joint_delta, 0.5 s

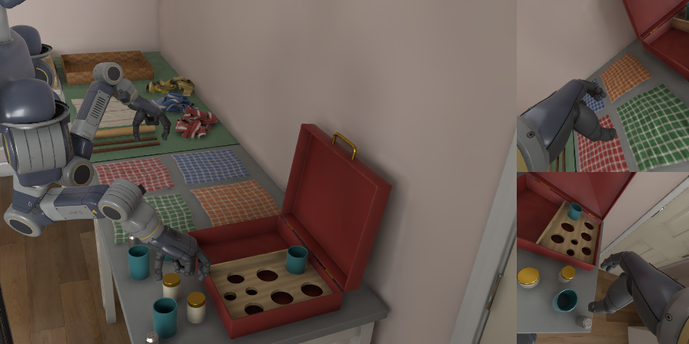R joints 83 -33 -48 136 -4 -79 -32, 333 -270 194, 1 0 -100, 97 -26 1, 77, tips 15 1 125, 24 93 126, 6 93 125, -10 40 66, -21 39 60. L joints 13 18 22 122 15 -107 -27, 406 327 263, 0 0 -100, -100 0 0, 69, tips 14 -5 124, 24 -88 126, 7 -89 125, -10 -40 66, -21 -39 60. Torso joints 684. Base. Camera 95 -1173 952, 37 80 -47, 92 -39 5

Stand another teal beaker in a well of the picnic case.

R401330663404526785449501t500501500i500500500m500500500r499500500l500499500 L499498500498500504500500i500500500m500500500r500500500l500500500 T501 B500500500
